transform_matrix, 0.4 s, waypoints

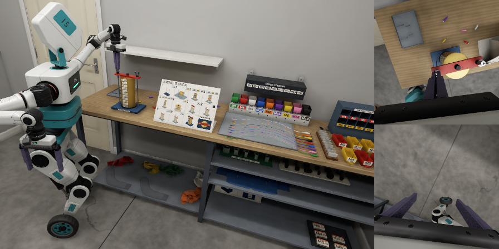R 131 -521 37, 0 0 -100, -99 13 0, 128. L 360 276 307, 0 0 -100, 87 -49 0, 3. Base. Camera 623 -1436 750, 14 88 -46, 99 -12 7
right matrix: -0.129 -0.992 -0.003 0.131 -0.992 0.129 -0.001 -0.521 0.001 0.003 -1.000 0.037; gripper: 0.128
left matrix: 0.492 0.870 0.001 0.360 0.870 -0.492 0.000 0.276 0.000 0.001 -1.000 0.307; gripper: 0.003
base: 0.000 0.000 0.000

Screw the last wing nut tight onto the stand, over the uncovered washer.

left matrix: 0.988 0.153 0.001 0.360 0.153 -0.988 -0.001 0.276 0.000 0.001 -1.000 0.308; gripper: 0.000
